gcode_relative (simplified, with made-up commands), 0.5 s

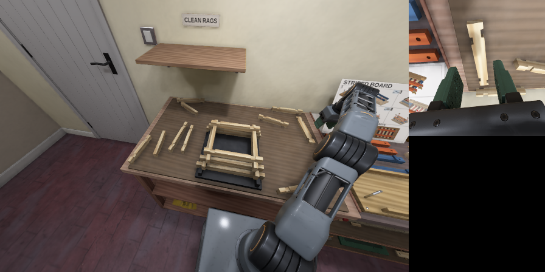R 619 -301 935, 17 2 -98, -13 99 0, 46. Base. Camera 17 182 1398, 66 13 -74, 20 -98 0

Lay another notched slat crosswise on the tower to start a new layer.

G91 G1 X40.0 Y6.0 Z-58.1 A0.8 B-4.1 C-1.9 S46.4
